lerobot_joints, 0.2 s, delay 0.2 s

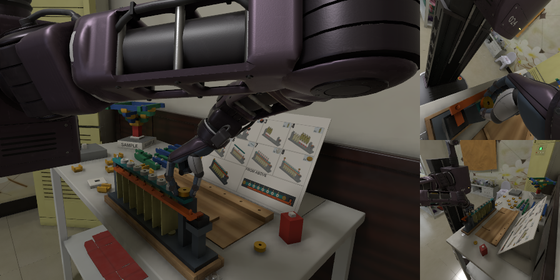R joints 110 67 -125 135 121 -55 -70, 279 -144 928, 0 1 -100, -49 87 0, 20, tips 12 23 104, 20 54 105, 5 56 105, -8 34 48, -18 34 43. Torso joints 639. Base. Camera -4 -522 1143, 66 71 -23, 74 -67 2
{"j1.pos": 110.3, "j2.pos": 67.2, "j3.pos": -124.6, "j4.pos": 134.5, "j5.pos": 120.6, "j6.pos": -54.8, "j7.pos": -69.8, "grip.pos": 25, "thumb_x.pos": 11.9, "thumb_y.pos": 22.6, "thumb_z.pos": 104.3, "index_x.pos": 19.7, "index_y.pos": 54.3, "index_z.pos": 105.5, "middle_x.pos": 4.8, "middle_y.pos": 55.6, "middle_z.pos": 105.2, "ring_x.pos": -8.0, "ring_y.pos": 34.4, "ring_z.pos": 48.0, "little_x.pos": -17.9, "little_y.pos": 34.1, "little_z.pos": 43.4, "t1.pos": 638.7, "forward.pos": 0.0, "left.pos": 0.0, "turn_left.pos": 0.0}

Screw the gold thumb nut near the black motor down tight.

{"j1.pos": 107.0, "j2.pos": 59.9, "j3.pos": -121.1, "j4.pos": 130.0, "j5.pos": 125.3, "j6.pos": -64.0, "j7.pos": -85.1, "grip.pos": 33, "thumb_x.pos": 12.0, "thumb_y.pos": 18.8, "thumb_z.pos": 104.3, "index_x.pos": 20.1, "index_y.pos": 58.6, "index_z.pos": 105.2, "middle_x.pos": 4.9, "middle_y.pos": 60.0, "middle_z.pos": 105.3, "ring_x.pos": -8.1, "ring_y.pos": 34.1, "ring_z.pos": 49.4, "little_x.pos": -17.9, "little_y.pos": 33.1, "little_z.pos": 43.9, "t1.pos": 638.7, "forward.pos": 0.0, "left.pos": -0.1, "turn_left.pos": 0.0}
